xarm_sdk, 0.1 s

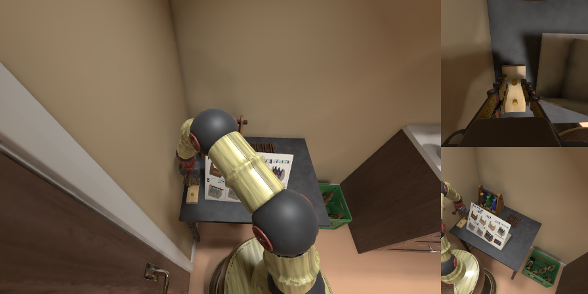R 547 240 819, -1 -1 -100, -20 -98 1, 32. Base. Camera 53 182 1763, 60 -11 -80, -18 -98 0
arm.set_servo_cartesian([547.1, 239.9, 819.0, 179.6, 0.3, -11.3])
arm.set_gripper_position(205)
base.move(0.0, 0.0, 0.0)

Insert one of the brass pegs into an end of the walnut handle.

arm.set_servo_cartesian([546.9, 240.1, 817.1, 180.0, 0.3, -11.3])
arm.set_gripper_position(121)
base.move(-0.1, 0.0, 0.0)
